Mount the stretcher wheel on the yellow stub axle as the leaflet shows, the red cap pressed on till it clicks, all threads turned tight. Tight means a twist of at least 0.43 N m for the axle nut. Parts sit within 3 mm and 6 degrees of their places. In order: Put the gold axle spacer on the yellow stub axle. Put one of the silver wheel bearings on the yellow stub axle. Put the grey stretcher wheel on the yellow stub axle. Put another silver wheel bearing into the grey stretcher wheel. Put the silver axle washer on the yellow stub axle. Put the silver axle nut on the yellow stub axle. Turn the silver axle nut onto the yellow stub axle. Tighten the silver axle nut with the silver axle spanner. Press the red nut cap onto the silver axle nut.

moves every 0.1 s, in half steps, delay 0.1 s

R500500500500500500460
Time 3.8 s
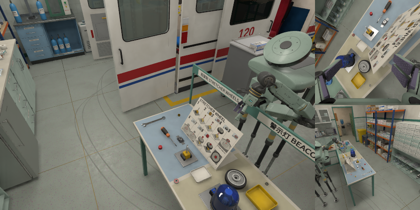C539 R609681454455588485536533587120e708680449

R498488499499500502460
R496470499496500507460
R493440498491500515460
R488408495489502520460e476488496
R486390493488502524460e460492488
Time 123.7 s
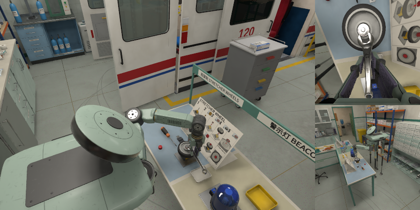C539 R553739436500600500596500529019e465685456

R495510505500498500500
R494504508
R494500508
R492500510
R492500510
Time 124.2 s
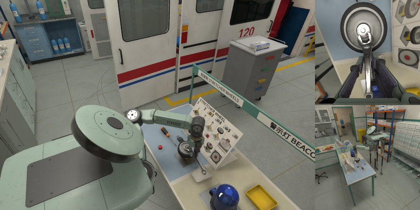C539 R553741437501600500596499529019e464686456

hold
hold
R498498499
R496498501
R492498508
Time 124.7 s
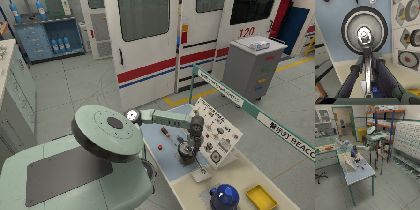C539 R552742438500600500596500529019e463686456

R488498516
R487498512498506501500
R488498503498514501500
R487498497501522502500
R485498498501530502500
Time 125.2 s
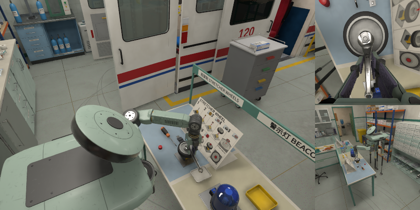C539 R550741440501600500597500523019e461688456

R485498498501530502500
R485498498501528502500
R487498499501524502500
R487498499501524502500
R488498501501520502500
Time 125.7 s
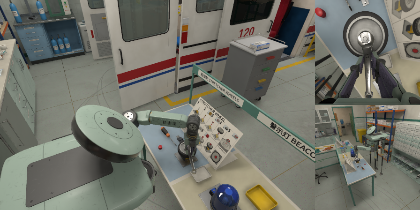C539 R547742440500600500600500502019e458690456

R490498501501518502500
hold
hold
hold
R501498502500496500500
R504496501500486500500
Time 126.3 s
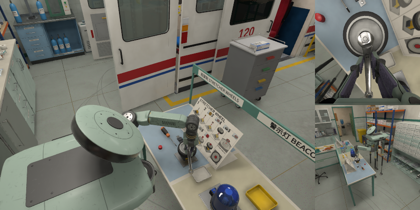C539 R546742439500600499600500494019e457691456

R505482503501486502500
R498464507502488501500
R480452526502478499500
R461448548500466500500e458484482
R448458568498458501500
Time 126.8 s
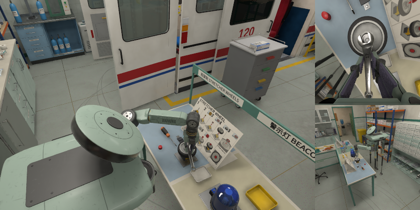C539 R545736442500600500600500507019e456687454

R440472580500454500500
R438486585500454500500
R436494585501454502500
R436504587501452502500
R439512589502452499500
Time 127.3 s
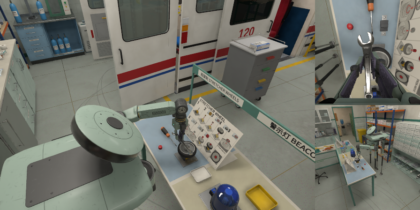C539 R530729462500600499589500545019e442686449

R440520586502454499500
R440524586500452500500e473518493
R440530586501452502500
R443534583502454501500
R444540585502452499500
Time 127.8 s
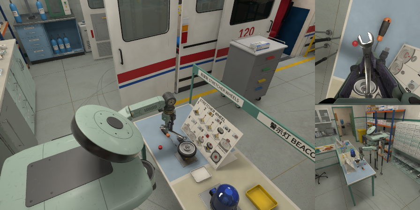C539 R514734485500600499562501579019e434689446

R446542585502452499500
R445548583500452500500
R449550580500452500500
R451552579502454499500
R453552579502454501500
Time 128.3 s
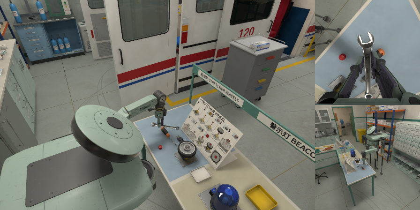C539 R499746506500600499522501597019e433694446

R451554579502452501500
R455554578502454499500
R453556579502454499500
R455554578502454499500
R460550568502460499500
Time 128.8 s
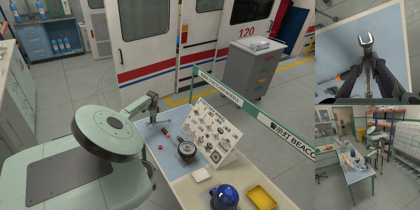C539 R486760527500600499481501598019e437701451

R470542551502472499500
R484530527502486501500
R497520511502494501500
R504510501
R504506499500500500514
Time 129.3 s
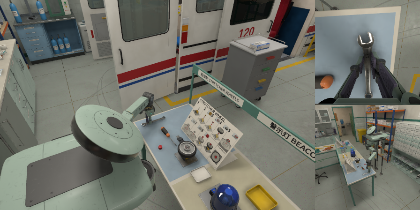C539 R479770538500600500459500591019e443707455

hold
R500500500
hold
hold
hold
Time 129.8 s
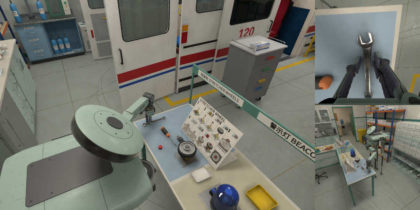C539 R479770538500600500459500591033e443707455

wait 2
R500484500500504500500
R503464497499510502511
R514446484498532509500
R529442468496556516500
R542446454497570521500
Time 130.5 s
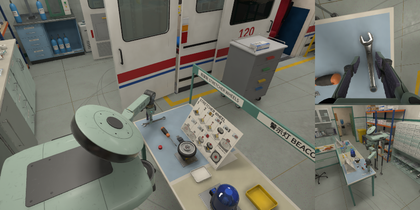C539 R481763536496600499474500597044e444704455

R548456446497570521500e500464492
R551462443500572523500
R553468443504572522500
R556470440508572521500
R554474440509570518500
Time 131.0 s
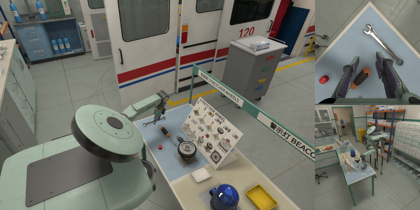C539 R494752521478597510538499593044e444693452

R558478439511572518500
R556482440512572515500e486478485
R561484440514572513500e479504491
R560486439516572512500e477510492
R561488440519572509500e476504488
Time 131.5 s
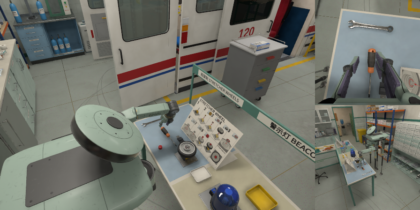C539 R509747505479591537586500550044e440686448

R557490443518566506500e477492483
R546494455513552503500e480496487
R531498469509536502500
R517500485504518501500
R505502495502506499500
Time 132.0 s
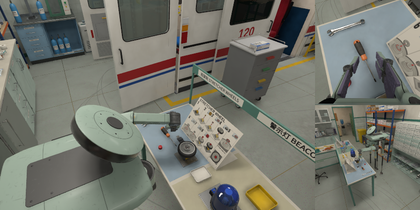C539 R521745494497584555600501505044e435686445

hold
hold
hold
hold
B496499500
B485495500
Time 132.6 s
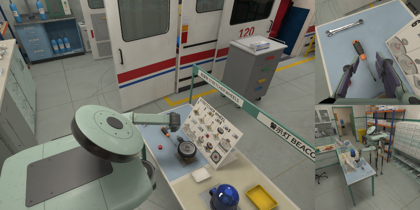C539 R521745493497583555600500504044e434686445

B469489500
B456485499
B451483499
B452484499
B461487499
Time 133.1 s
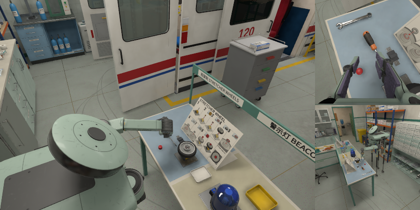C539 R508745479497584555600500504044e422686433

B476492499
hold
hold
hold
hold
